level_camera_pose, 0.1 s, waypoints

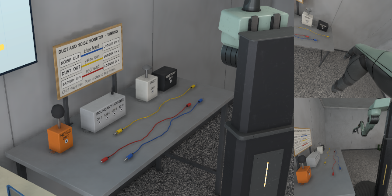R 743 757 2144, -1 100 0, -36 -1 93, 74, tips 20 -9 148, 19 116 150, 8 52 89, -13 48 80. Base. Camera 1120, 0 42 91, 100 0 0
R686689786499600500464499593074t500500500i500500500m500500500r500500500 B500500500

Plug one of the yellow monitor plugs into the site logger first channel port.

R670695794500600500465500594056t500513500i500487500r500500501 B500500499
